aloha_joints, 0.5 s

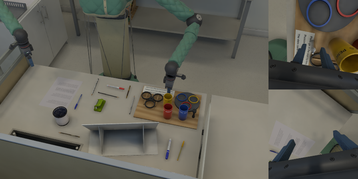R joints 72 77 -95 124 -107 73 -79, 563 -423 221, 0 0 -100, -78 -63 0, 110. L joints -4 56 -9 105 54 -88 100, 574 565 72, 0 0 -100, 99 -13 0, 40. Torso joints 836. Base. Camera 1947 601 1519, -67 -14 -72, -17 98 -3
[-0.071, 0.974, -0.153, 1.839, 0.938, -1.527, 1.751, 0.36, 1.258, 1.345, -1.664, 2.160, -1.864, 1.275, -1.385, 1.00, 0.836, 0.000, 0.000, 0.000]

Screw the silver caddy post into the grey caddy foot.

[-0.073, 0.959, -0.168, 1.822, 0.911, -1.507, 1.746, 0.00, 1.258, 1.346, -1.664, 2.160, -1.864, 1.275, -1.385, 1.00, 0.836, 0.000, 0.000, 0.000]
